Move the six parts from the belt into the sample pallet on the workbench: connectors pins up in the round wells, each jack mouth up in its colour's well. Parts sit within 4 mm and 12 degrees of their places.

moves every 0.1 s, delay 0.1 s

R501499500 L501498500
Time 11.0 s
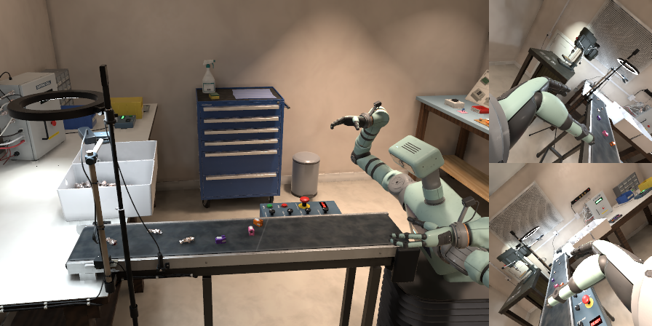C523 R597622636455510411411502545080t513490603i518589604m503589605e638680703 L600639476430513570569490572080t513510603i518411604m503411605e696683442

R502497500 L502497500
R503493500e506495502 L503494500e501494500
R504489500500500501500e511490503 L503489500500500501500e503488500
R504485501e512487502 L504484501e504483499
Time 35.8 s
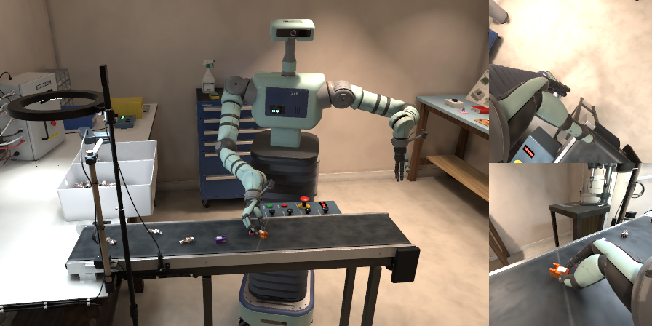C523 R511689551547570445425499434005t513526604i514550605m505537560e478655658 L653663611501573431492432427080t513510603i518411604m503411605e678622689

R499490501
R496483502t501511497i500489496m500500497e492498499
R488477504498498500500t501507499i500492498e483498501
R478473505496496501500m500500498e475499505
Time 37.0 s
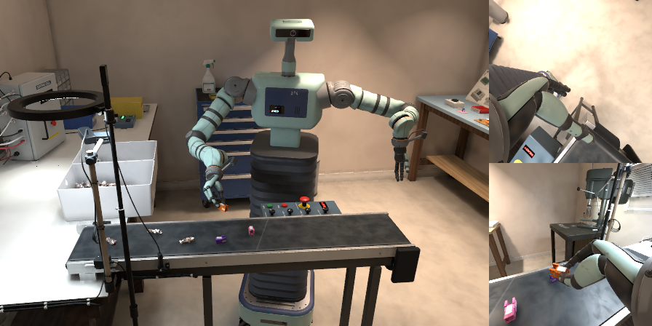C523 R474667561544570444436480426005t513526604i514550606m505537553e442649672 L653663611501573431492432427080t513510603i518411604m503411605e678622689

R449483518498500511500e467478522
R449482518498500511500t502513496i502486495e471477522
R450481519498500512500t501512497i501488496e473476523
R451479519498501513500t501507498i501492498
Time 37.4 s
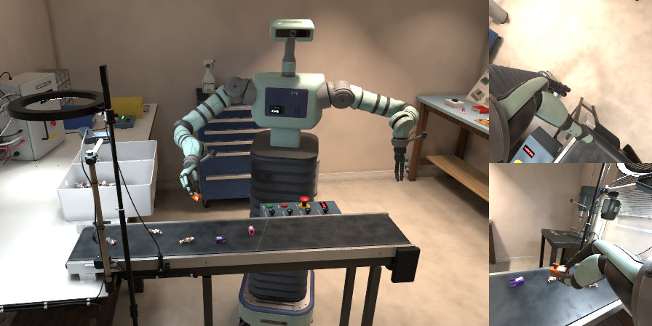C523 R448659569530575441442465426005t513526604i513550606m505538553e424637685 L653662611501573431492432427080t513510603i518411604m503411605e678622689

R455479520499501513500
R459478519500500513500t501508498m500499501
R470483515500500510500
R481489509500500506500
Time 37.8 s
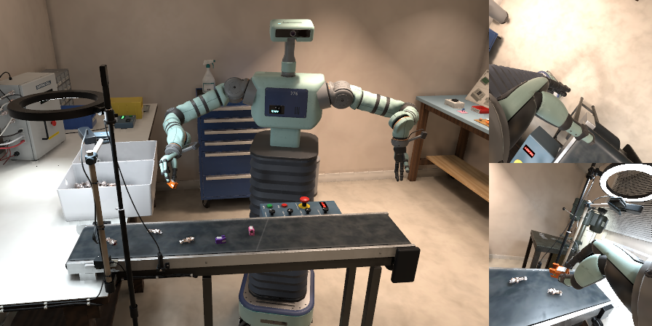C523 R428651577515578440450454427006t513526605i513551606m505538553e417627694 L653662611501573431492432427080t513510603i518411604m503411605e678622689

R490494505500501503500
hold
hold
hold
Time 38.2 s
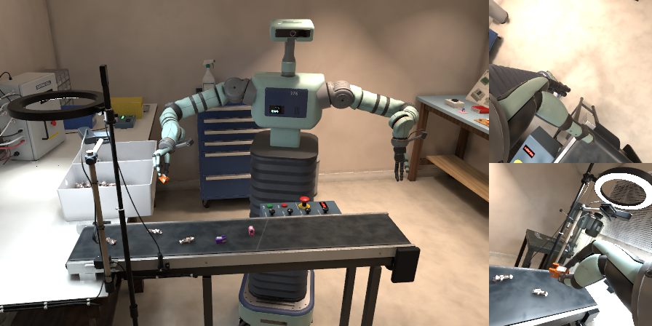C523 R424649579511579440451452428006t513526605i513551606m505537554e416626695 L653663611501573431492432427080t513510603i518411604m503411605e678622689

hold
hold
R501498501
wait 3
B500498497
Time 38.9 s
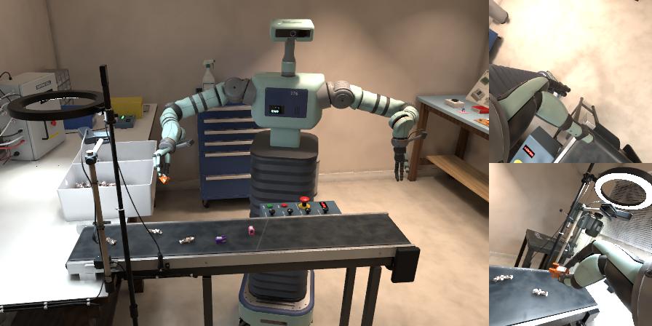C523 R425649579511579440451452428006t513526605i513551606m505537554e416626695 L653663611501573431492432427080t513510603i518411604m503411605e678622689

B501492490
R499499502 B503484479
B505475468
B505467457
